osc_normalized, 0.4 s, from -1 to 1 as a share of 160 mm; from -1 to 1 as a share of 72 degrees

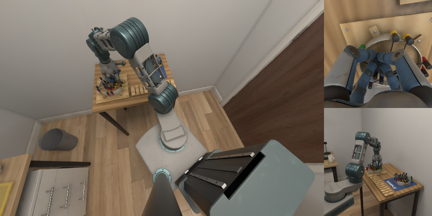R 627 78 61, 9 2 -100, -26 97 0, 19, tips 0 -19 158, 10 0 157, 0 20 157, -15 0 158. Base. Camera -8 126 651, 37 -27 -89, -59 -81 0

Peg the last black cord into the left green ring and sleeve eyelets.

[0.005, -0.001, 0.093, 0.000, 0.000, 0.000, 1.00, 0.000, -0.009, 0.003, 0.009, 0.000, 0.001, 0.000, 0.011, 0.003, -0.008, 0.000, 0.001, 0.000, 0.000, 0.000]
